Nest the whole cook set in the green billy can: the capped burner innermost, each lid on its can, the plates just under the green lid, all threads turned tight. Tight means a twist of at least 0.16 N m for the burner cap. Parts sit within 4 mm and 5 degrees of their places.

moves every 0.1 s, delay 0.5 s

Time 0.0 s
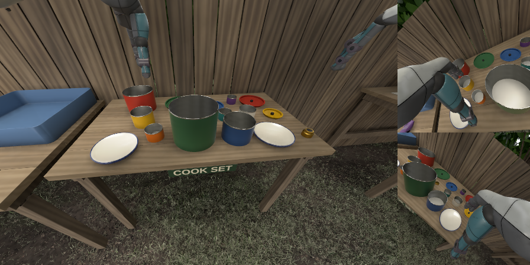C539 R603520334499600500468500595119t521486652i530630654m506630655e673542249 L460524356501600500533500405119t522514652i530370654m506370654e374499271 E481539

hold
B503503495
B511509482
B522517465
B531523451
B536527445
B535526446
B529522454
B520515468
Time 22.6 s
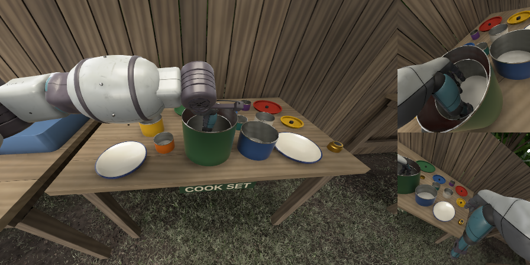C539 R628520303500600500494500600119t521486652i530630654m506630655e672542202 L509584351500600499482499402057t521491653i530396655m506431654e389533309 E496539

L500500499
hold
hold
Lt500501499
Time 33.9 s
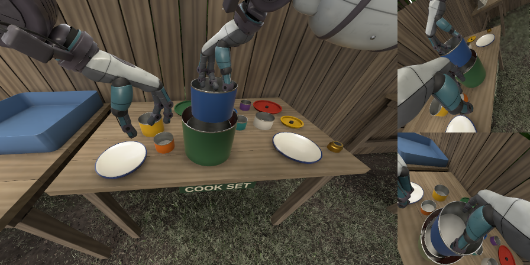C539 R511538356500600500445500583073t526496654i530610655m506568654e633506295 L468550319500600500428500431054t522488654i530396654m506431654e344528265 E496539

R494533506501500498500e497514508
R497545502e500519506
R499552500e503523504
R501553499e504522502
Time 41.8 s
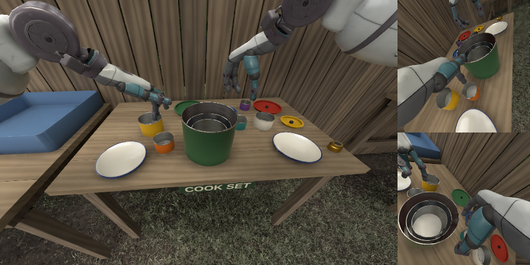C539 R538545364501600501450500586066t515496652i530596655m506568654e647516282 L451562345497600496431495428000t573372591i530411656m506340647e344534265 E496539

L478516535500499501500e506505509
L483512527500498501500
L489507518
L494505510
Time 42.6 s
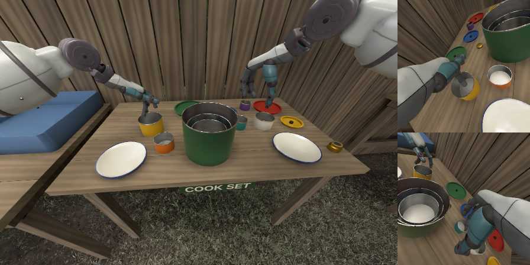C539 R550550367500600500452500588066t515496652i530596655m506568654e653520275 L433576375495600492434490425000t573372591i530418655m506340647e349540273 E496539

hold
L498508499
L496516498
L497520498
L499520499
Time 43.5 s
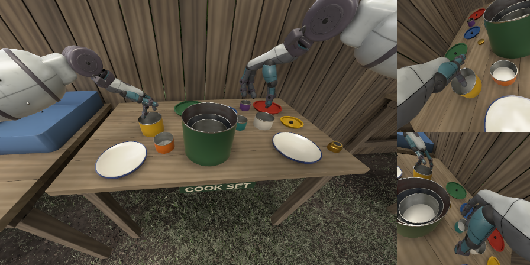C539 R550550367500600500452500588066t515496652i530596655m506568654e652520275 L431582376494600493435490425000t573372591i530418655m506340647e348542273 E496539

hold
hold
hold
Li501507500
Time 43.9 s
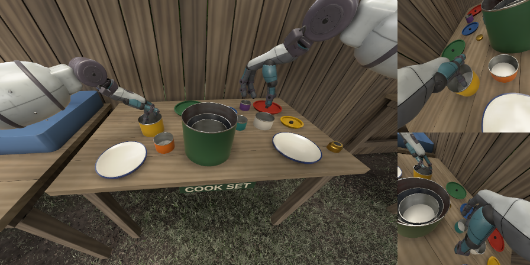C539 R550550367500600500452500588066t515496652i530596655m506568654e652520275 L431589376493599493435490425000t573372591i530418655m506340647e348545272 E496539

Li501512497
Li500512497
Li500512496
Li500512496m500498500
Li500512495
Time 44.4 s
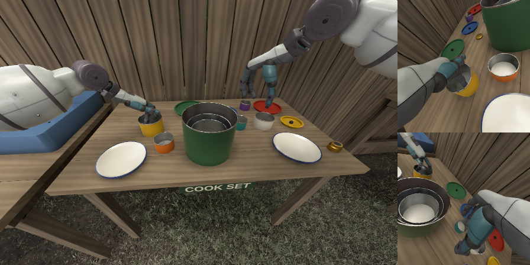C539 R550550367500600500452500588066t515496652i530596655m506568654e652520275 L431590377493599493435490425000t573372591i530419655m506340647e348545273 E496539

Li499512495m499495498
Li499511495m497491495
Li499511495m496488493
Li499511495m495488493
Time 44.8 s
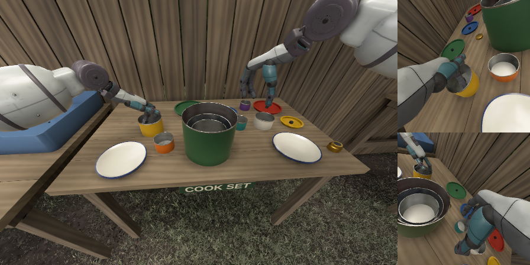C539 R550550367500600500452500588066t515496652i530596655m506568654e652520275 L431590377493600493435490425000t573372591i531430653m507343649e348546272 E496539

Lm495488493
hold
Lm497488493
Lm498488493
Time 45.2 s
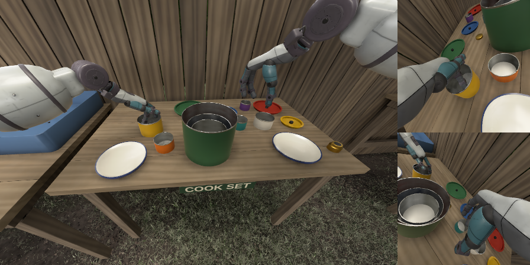C539 R550550367500600500452500588066t515496652i530596655m506568654e652520275 L431590377493600493435490425000t573372591i530433651m506345650e348546272 E496539

L500499501m500491495
L501491500i500508496m501491495e500493501
L503479499m502491495e501489503
L510465496e502486504
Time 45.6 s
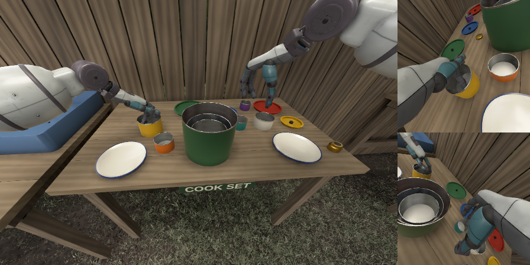C539 R550550367500600500452500588066t515496652i530596655m506568654e652520275 L431590377493600493435490425000t573372591i530433651m504345650e348546272 E496539

L517457493e504484506
L524454490m497491495e507482510
L529456487m495491495e509482512
L531456486m494491495e509481511
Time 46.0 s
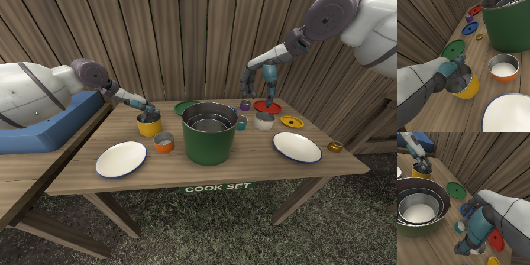C539 R550550367500600500452500588066t515496652i530596655m506568654e653520275 L432586376493599493435490425000t573372591i530434651m507346650e348543273 E496539

L531455487500500499500m494491495e511480513
L531456486e513478514
L532458486m498491495
L536460485m501491495
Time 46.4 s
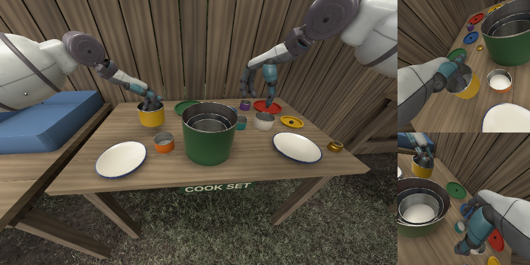C539 R550550367500600500452500588066t515496652i530595655m506568654e652520275 L441567372493599493435490425000t573372591i530434651m507346650e351535277 E496539

L541470482m503491495
L546482480m505491495e520484518
L549493479m504491495e520486517
L550499478e521490518
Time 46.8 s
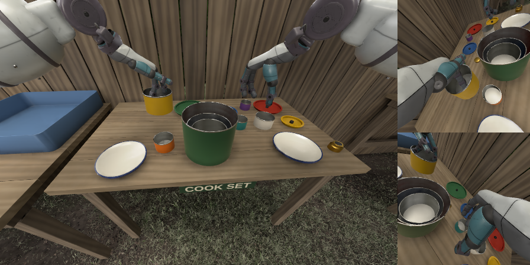C539 R550549367500600500452500588066t515496652i530596655m506568654e652519275 L455548366493600493435490425000t573372591i530433651m503347650e357526282 E496539

L550499478m497491495e523491519
L547500479m494491496e525491519
L542501481m494492496e523493517
L531502486m494492496e517495512
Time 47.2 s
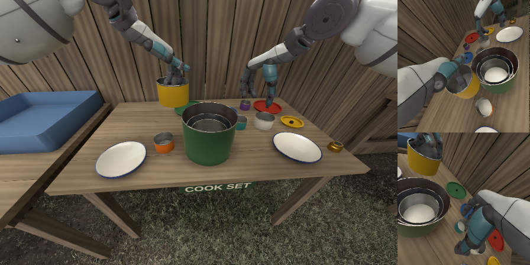C539 R550550367500600500452500588066t515496652i530596655m506568654e652520275 L474540357493599493435490425000t573372591i530433650m510345649e365520290 E496539

L519501492m494491495
L509501496
L505500498
L502501498i499507498m499491495
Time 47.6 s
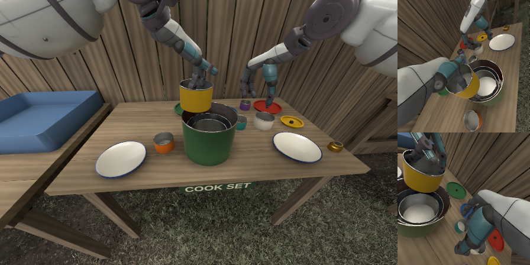C539 R550550367500600500452500588066t515496652i530595655m506568654e652520275 L494540348493599493435490425000t573372591i530433651m507346649e375516298 E496539

L501500499m502491495
Lm504491495
Lm505492496
Lm504492496
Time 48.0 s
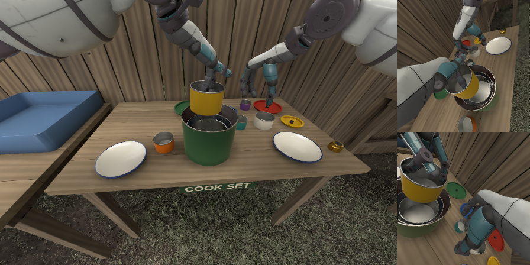C539 R550549367500600500452500588066t515496652i530596655m506568654e652519275 L500540346493599493435490425000t573372591i530433651m503346649e379514300 E496539

L500500500m500493497
Lm495493497
Lm494493497
Lm494492496
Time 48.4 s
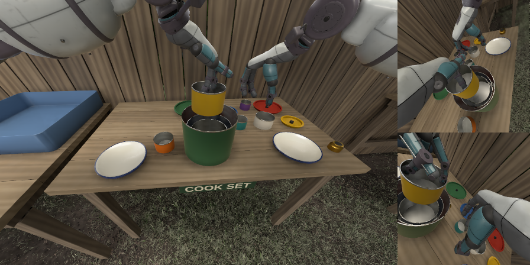C539 R550549367500600500452500588066t515496652i530596655m506568654e652519275 L500540345493599493435490425000t573372591i529433651m508345648e379514301 E496539

Lm493491495
hold
Lm496491495
Lm500491495
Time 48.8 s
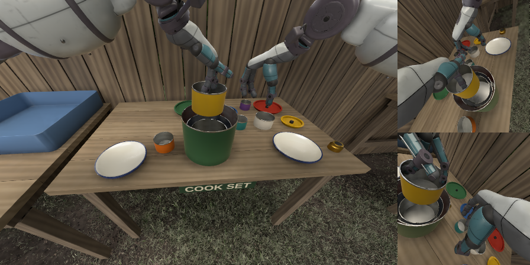C539 R550549367500600500452500588066t515496652i530596655m506568654e652519275 L500540345493599493435490425000t573372591i529433651m507345649e379514301 E496539

L500501499m503494497
L502507495501499498500i500504498m504494497
L504515493501499497500m504494497
L503527494501500497500m503494497
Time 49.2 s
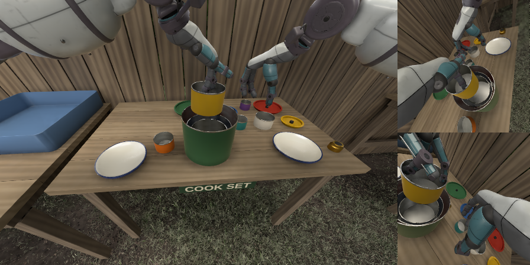C539 R550549367500600500452500588066t515496652i530596655m506568654e652519275 L500540345493599493435490425000t573372591i529432652m503345649e379514301 E496539

L502537497i500504499m500494497e494519499
L500544499m497494497e493519498
L500547500m496494497
L500549500i500505498m496495497
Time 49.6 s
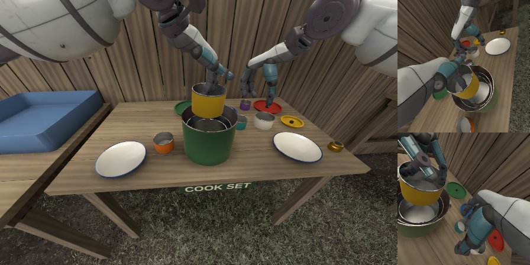C539 R550549367500600500452500588066t515496652i530595655m506568654e652520275 L501544344495600493435492424000t573372591i529432651m508345649e378517300 E496539

L500547500m496495497
L500543500m496495497e495521498
L500537500m497495498
L499528499m499495498
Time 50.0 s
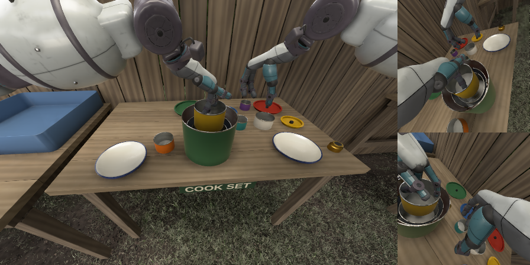C539 R550550367500600500452500588066t515496652i530596655m506568654e652520275 L502562343497600494435493425000t573372591i528432652m507344648e375526300 E496539

L499520499m501495498
L499513500m503494497
L500508500m504494497
Lm503494497
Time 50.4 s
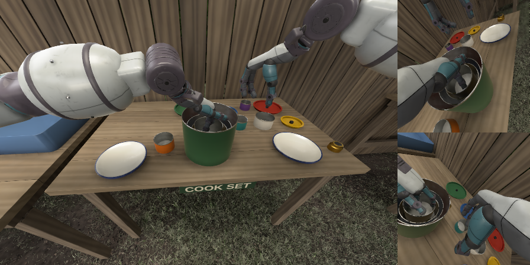C539 R550550367500600500452500588066t515496652i530595655m506568654e652520275 L502581343497600493435493425000t573372591i528432652m504345648e374536300 E496539

hold
Lm498494497
Lm496494497
Li499497500
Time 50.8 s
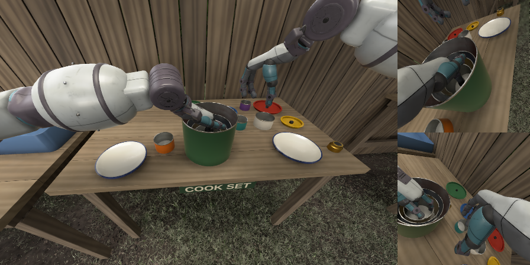C539 R550550367500600500452500588066t515496652i530596655m506568654e652520275 L501588343497600494435493425000t573372591i528432652m507345649e373540299 E496539

Lm496494497
Li499497500m496494497
Li499497500
L500500500i499497500
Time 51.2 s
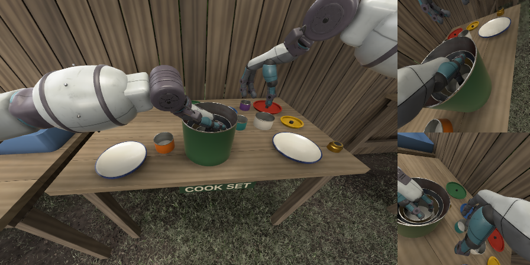C539 R550550367500600500452500588066t515496652i530596655m506568654e652520275 L501588343497600494435493425000t573372591i528432652m508345649e373540299 E496539

Li500497500m501498499
Li501497500m503500501
Li501497500m504502502
Li501497500m502501501
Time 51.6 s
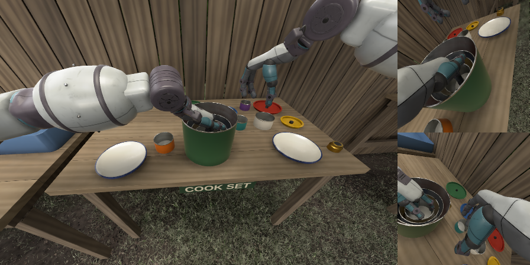C539 R550550367500600500452500588066t515496652i530596655m506568654e652520275 L501588343497600494435493425000t573372591i527427652m504342647e373540299 E496539

Li501495501m500499500
Li501494502
Li502495501
Li501497501
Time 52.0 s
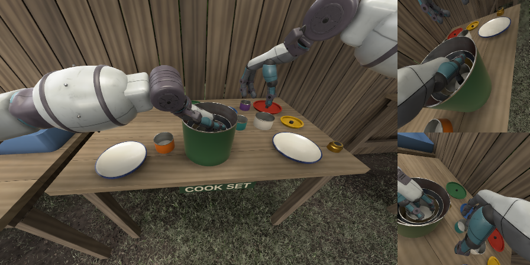C539 R550550367500600500452500588066t515496652i530596655m506568654e652520275 L501588343497600494435493425000t573372591i527424652m506340647e373540299 E496539

L500498500i501497501
L499491499
L498481498e499487499
L499469498e501479500
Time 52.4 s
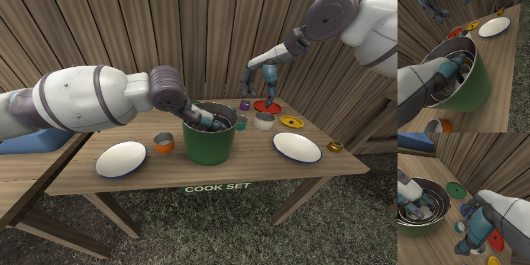C539 R550550367500600500452500588066t515496652i530596655m506568654e652520275 L501588343497600494435493425000t573372591i529417653m506339647e373540299 E496539

L500459499
L500453500
L500452500
L500456500e505476501
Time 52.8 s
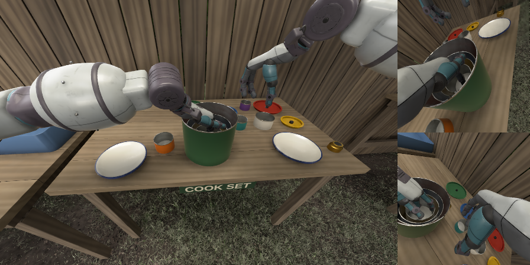C539 R550550367500600500452500588066t515496652i530596655m506568654e652520275 L501584342497600494435493425000t573372591i530415654m506339647e373538299 E496539

L500465500e504478500
L501476500
L501486500
L500493501
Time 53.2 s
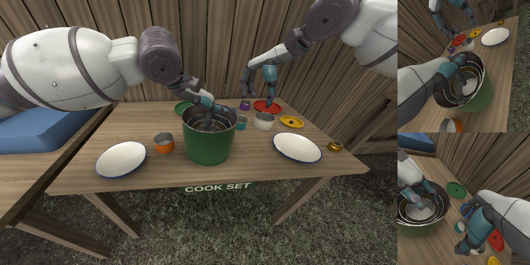C539 R550550367500600500452500588066t515496652i530595655m506568654e652520275 L501565342497600494435494425000t573372591i530414654m506339647e374528299 E496539

L500496501
L500498500
hold
hold
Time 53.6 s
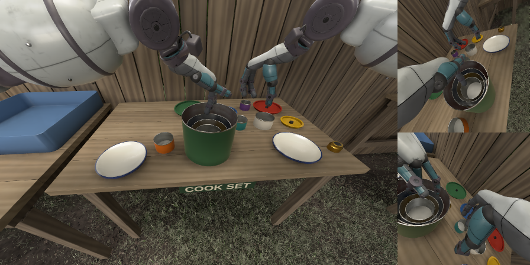C539 R550550367500600500452500588066t515496652i530595655m506568654e652520275 L501554342497600494435493425000t573372591i530414654m506339647e375522300 E496539

hold
Rt508504502i500506500m500502501
Rt544528502i502528497m500516507
Rt572561487i505555486m499562506
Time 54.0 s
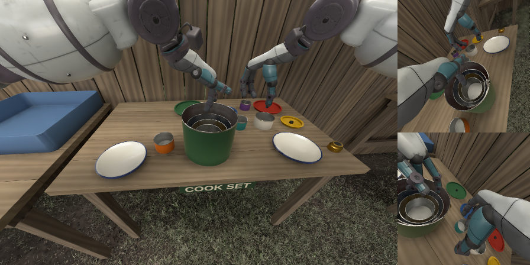C539 R550550367500600500452500588066t515496652i530595655m506568654e652520275 L501552342497600494435493425000t573372591i530414654m506339647e375521300 E496539

Rt568589462i506564474m500600485
Rt524599443i505547474m501593470
Rt487576451m502555470
Rt476543471i502511490m501520484
Rt487515490i501508492m500511489
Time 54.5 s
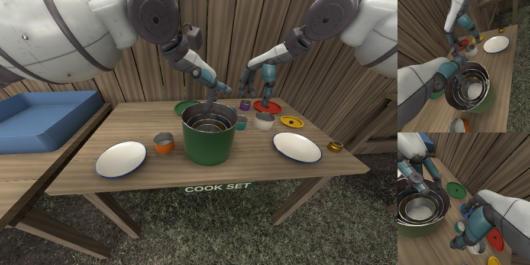C539 R550550367500600500452500588066t559521654i532624652m505590662e652520275 L501552342497600494435493425000t573372591i530414654m506339647e375521300 E496539

Rt493506497i500503497m500502498
Ri497494507m500487511
Ri495496505m500488512
Ri496489510m500487511
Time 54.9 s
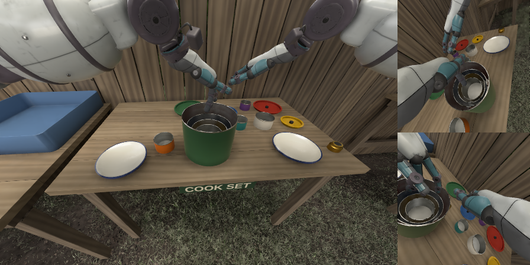C539 R550550367500600500452500588034t580623594i537672625m506683633e652520275 L501552342497600494435493425000t573372591i530414654m506339647e375521299 E496539

Ri498489510m500492506
Ri500488510m500495503
Ri500488509m500496502
Ri499487508m500496501
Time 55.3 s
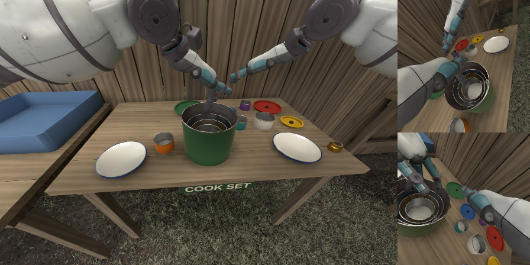C539 R550550367500600500452500588026t573628591i535672626m506676639e652520275 L501552342497600494435493425000t573372591i530414654m506339647e375521300 E496539

Ri499487508m500496502
Ri499486507m500496502
Ri499486506m500495502
Ri499486506
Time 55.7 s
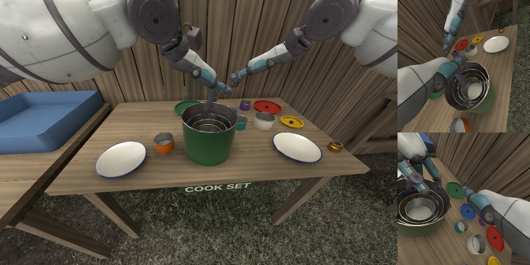C539 R550550367500600500452500588013t573628591i532655641m506669644e652520275 L501552342497600494435493425000t573372591i530414654m506339647e375521300 E496539

Ri499485505
Ri500489503
R504503502 L495500499
R511508505499500500500i500495501 L487499498
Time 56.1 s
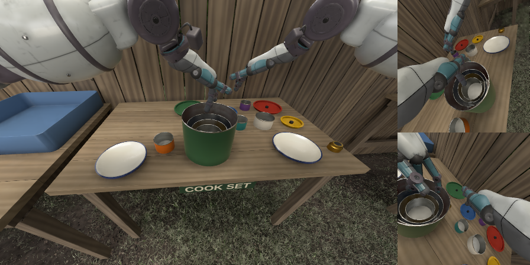C539 R550550367500600500452500588001t573628591i531636651m506663647e652520275 L501552342497600494435493425000t573372591i530414654m506339647e375521300 E496539

R520514510498499499500i500495501 L475498498501501499500
R528520514498498499500 L465498497501502499500
R533524516498498499500i500497500e507514492 L457498496501503499500e466505469
R537525518498498498500i500498500e507514492 L454498495501503499500
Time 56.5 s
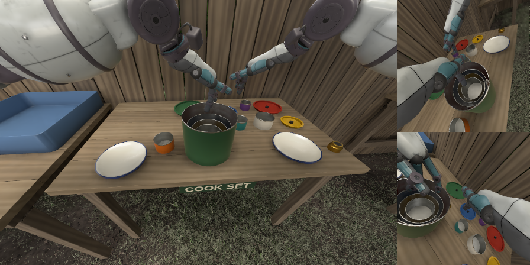C539 R550550367500600500452500588000t573628591i531621656m506661647e653520275 L500552342497600494435493425000t573372591i530414654m506339647e375521299 E496539

R539527518497498498500i500498500e505512495 L452497495502502500500
R539527519497498498500i500497500 L451498495501502500500
R539527519498498498500 L452498496501503499500
R538527519498498498500i500497500 L453499496501503499500
